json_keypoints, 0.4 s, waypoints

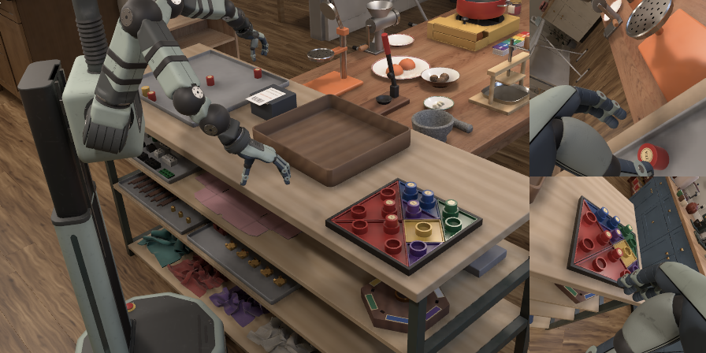R 432 -357 204, 0 0 -100, 100 0 0, 81, tips 13 -10 103, 18 89 104, 3 90 105, -11 90 102. L 514 671 98, 1 -1 -100, -66 -75 0, 49, tips 13 -8 105, 20 -70 105, 5 -70 105, -8 -34 55. Base. Camera 362 -1678 1039, 5 85 -53, 99 -11 -9
{"right": {"points": [432.8, -357.1, 323.8, 382.1, -357.0, 203.9, 482.7, -357.1, 203.6], "thumb": [12.6, -10.4, 103.3], "index": [17.7, 89.0, 104.3], "middle": [3.3, 89.6, 105.3], "ring": [-10.5, 89.9, 102.2]}, "left": {"points": [513.4, 671.9, 218.2, 491.4, 645.0, 98.2, 537.2, 696.8, 98.2], "thumb": [12.9, -8.3, 104.9], "index": [20.2, -69.8, 105.2], "middle": [5.2, -70.3, 105.1], "ring": [-8.2, -33.7, 55.1]}, "base": [0.0, 0.0, 0.000]}

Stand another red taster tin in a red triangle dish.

{"right": {"points": [433.7, -358.2, 323.1, 383.0, -357.8, 203.3, 483.6, -357.9, 203.0], "thumb": [12.5, -10.3, 103.3], "ring": [-10.6, 89.9, 102.2]}, "left": {"points": [514.3, 671.0, 218.3, 491.9, 644.1, 98.3, 538.1, 696.2, 98.2], "thumb": [12.5, -8.9, 104.8], "index": [20.1, -69.5, 105.1], "middle": [5.2, -70.0, 105.1], "ring": [-8.2, -33.8, 54.7]}, "base": [-13.4, 20.9, 0.000]}
